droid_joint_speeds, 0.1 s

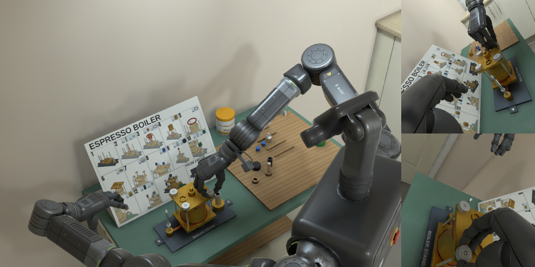R joints 109 42 -123 118 62 -32 45, 442 -86 154, 2 3 -100, 68 73 3, 16, tips 14 32 124, 24 63 126, 6 62 125, -10 43 56, -22 42 51. L joints 78 22 -45 31 103 -98 -88, 596 193 208, -4 -28 -96, 10 95 -28, 96, tips 15 12 123, 21 -106 124, 4 -106 125, -13 -107 122, -28 -104 102. Torso joints 292. Base. Camera -147 727 1281, 45 -60 -66, -83 -56 -6

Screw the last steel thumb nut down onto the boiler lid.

[-0.38, -0.10, 0.45, 0.30, -0.90, -1.24, 1.80, 0.99, 0.000, 0.000, 0.000, -0.002, -0.011, -0.009, 0.000, 0.000, 0.000, 0.000, 0.000, 0.000, 0.000, 0.000, 0.000, 0.00, -0.01, 0.00, -0.01, 0.00, 0.00, -0.01, 0.00, 0.000, 0.000, 0.000, 0.000, 0.000, 0.000, 0.000, 0.000, 0.000, 0.000, 0.000, 0.000, 0.000, 0.000, 0.000, 0.002, 0.000, 0.000, 0.00]
